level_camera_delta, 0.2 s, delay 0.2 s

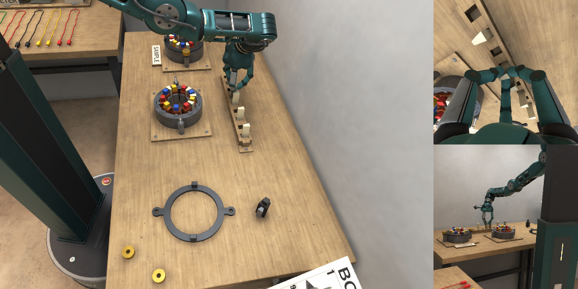R 90 592 721, 0 100 0, 66 0 -75, 7, tips 0 -12 152, 10 6 151, -10 6 152. Base. Camera 665, 4 78 62, 100 -5 0

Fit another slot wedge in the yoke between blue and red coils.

R500455500500500500493t500511494i488493493m514491491
